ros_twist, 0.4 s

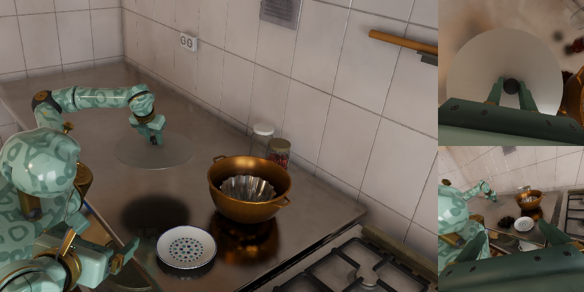R 395 -94 372, 14 94 -30, 98 -17 -9, 110. L 320 595 183, 13 41 -90, 96 -27 1, 31. Camera 625 -634 881, -6 87 -49, 99 10 7

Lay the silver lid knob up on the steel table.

right_twist: {linear: {x: 0.000, y: 0.000, z: 0.000}, angular: {x: 0.00, y: 0.00, z: 0.00}}
right_gripper: {position: 0.110}
left_twist: {linear: {x: -0.156, y: 0.041, z: -0.160}, angular: {x: 0.00, y: 0.01, z: 0.55}}
left_gripper: {position: 0.000}
